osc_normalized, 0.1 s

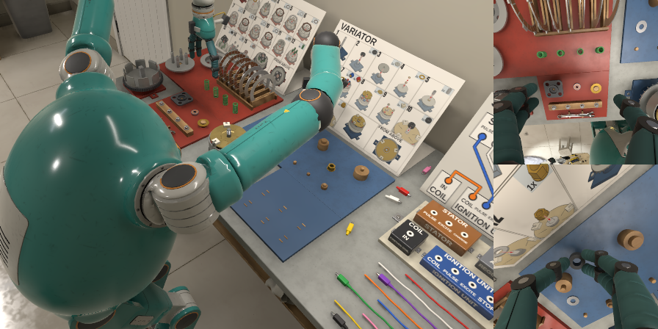R 637 -20 908, 0 0 -100, -55 -83 0, 15, tips 0 -17 145, 12 16 147, -12 16 146. L 420 243 1030, 0 0 -100, -10 -100 0, 110, tips 0 64 145, 12 -63 147, -12 -63 147. Base. Camera -118 -645 1644, 44 55 -71, 80 -60 4

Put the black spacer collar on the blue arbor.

[-0.136, 0.006, 0.100, 0.000, 0.000, 0.000, 0.98, 0.000, 0.000, 0.000, 0.000, 0.000, 0.000, 0.000, 0.000, 0.000, 0.000, 0.000, 0.000, 0.000, 0.000, 0.000, -0.76, 0.000, 0.000, 0.000, 0.000, 0.000, 0.000, 0.000, 0.000, 0.000, 0.000, 0.000, 0.000]
